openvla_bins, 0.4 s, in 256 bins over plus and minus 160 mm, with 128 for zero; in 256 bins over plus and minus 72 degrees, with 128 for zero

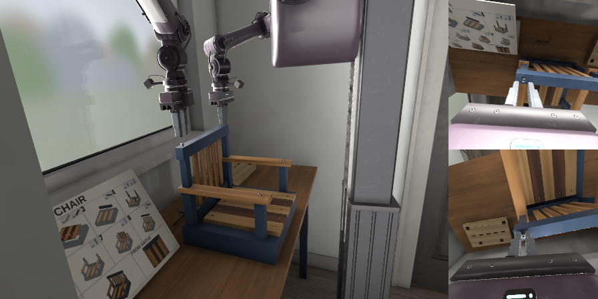R -3 -111 1052, 7 96 28, -52 27 -81, 9. L -128 -52 784, 7 96 28, 39 -29 87, 18. Base. Camera 546, -7 -96 -29

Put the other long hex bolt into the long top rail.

129 128 128 128 129 128 55 128 128 128 128 128 128 43 128 128 128
